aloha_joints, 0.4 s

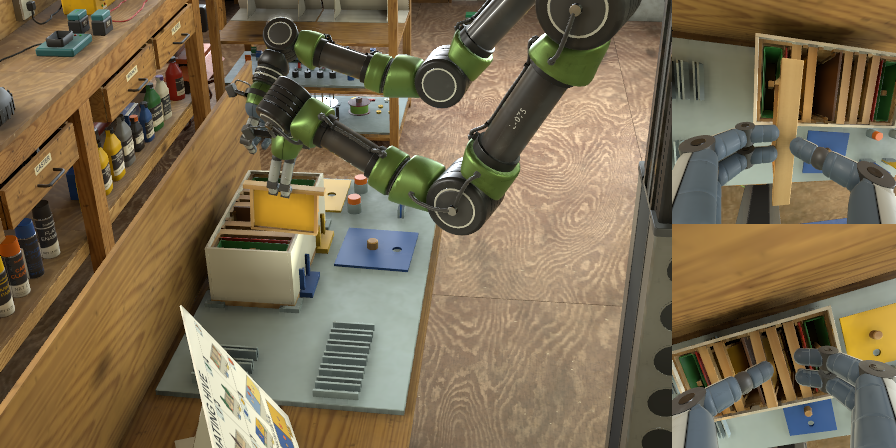R joints 11 31 73 43 -92 93, 697 -251 235, 19 2 -98, -19 -98 -6, 20, tips 0 -19 130, 12 18 131, -12 18 131. L joints -19 21 92 41 -86 112, 591 -45 259, 18 -13 -98, -3 -99 12, 10, tips 0 14 129, 12 -13 130, -12 -13 130. Torso joints 825. Base. Camera 197 1521 1089, 16 -85 -49, -99 -16 -4
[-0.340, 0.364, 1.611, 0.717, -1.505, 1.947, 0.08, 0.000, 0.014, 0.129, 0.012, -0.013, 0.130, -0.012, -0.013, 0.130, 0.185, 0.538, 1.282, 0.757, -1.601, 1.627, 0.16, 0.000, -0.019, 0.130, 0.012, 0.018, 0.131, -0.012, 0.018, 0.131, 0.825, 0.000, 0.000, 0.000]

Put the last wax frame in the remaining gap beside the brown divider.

[-0.460, 0.595, 1.268, 0.652, -1.331, 1.950, 0.00, 0.000, 0.006, 0.124, 0.012, -0.007, 0.127, -0.012, -0.007, 0.127, 0.188, 0.561, 1.308, 0.685, -1.589, 1.688, 0.15, 0.000, -0.019, 0.130, 0.012, 0.018, 0.131, -0.012, 0.019, 0.131, 0.825, 0.000, 0.000, 0.000]
